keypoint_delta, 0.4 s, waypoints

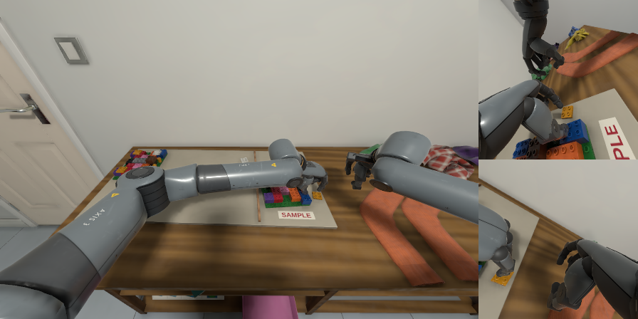R 384 404 413, 0 100 1, 34 -1 94, 21, tips 17 20 107, 26 72 109, 6 44 75, -13 40 66. L 259 447 411, 17 98 6, -93 18 -31, 18, tips 17 -23 123, 26 -72 125, 6 -44 75, -13 -40 66. Base. Head 3 38. Camera 506, 0 61 79, 100 0 0

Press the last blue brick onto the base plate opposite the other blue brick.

R501501502500501499500501499t500500500i500500500m500500500r500500500 L500511501495501498504500500t500505501i500501500m500500500r500500500 B500500500
